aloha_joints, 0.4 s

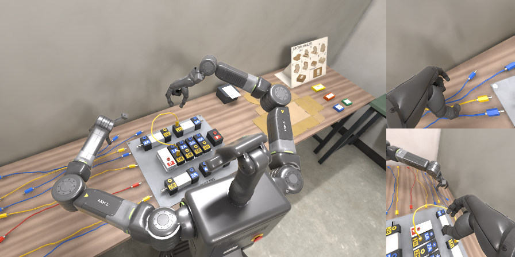R joints 114 25 -91 76 123 -65 3, 511 7 1152, -25 18 -95, 59 80 0, 29, tips 15 25 125, 24 69 125, 7 68 125, -10 40 66, -21 39 59. L joints 84 50 -83 82 57 -69 56, 611 337 914, -5 -2 -100, -95 -32 6, 44, tips 15 -6 120, 15 -88 121, 6 -43 74, -10 -40 66, -21 -39 60. Torso joints 276. Base. Camera -171 291 1863, 56 -32 -76, -39 -92 10
[1.467, 0.876, -1.445, 1.438, 0.989, -1.201, 0.978, 0.46, 0.015, -0.006, 0.120, 0.015, -0.088, 0.121, 0.006, -0.043, 0.074, -0.010, -0.040, 0.066, -0.021, -0.039, 0.060, 1.993, 0.436, -1.588, 1.318, 2.155, -1.136, 0.048, 0.30, 0.015, 0.025, 0.125, 0.024, 0.069, 0.125, 0.007, 0.068, 0.125, -0.010, 0.040, 0.066, -0.021, 0.039, 0.059, 0.276, 0.000, 0.000, 0.000]

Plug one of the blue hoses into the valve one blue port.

[1.436, 0.872, -1.449, 1.430, 0.968, -1.172, 0.990, 0.25, 0.016, -0.020, 0.106, 0.016, -0.073, 0.108, 0.006, -0.043, 0.074, -0.010, -0.040, 0.066, -0.021, -0.039, 0.059, 1.993, 0.436, -1.588, 1.318, 2.155, -1.136, 0.048, 0.46, 0.015, 0.017, 0.125, 0.024, 0.077, 0.125, 0.007, 0.076, 0.125, -0.010, 0.040, 0.066, -0.021, 0.039, 0.059, 0.276, 0.000, 0.000, 0.000]
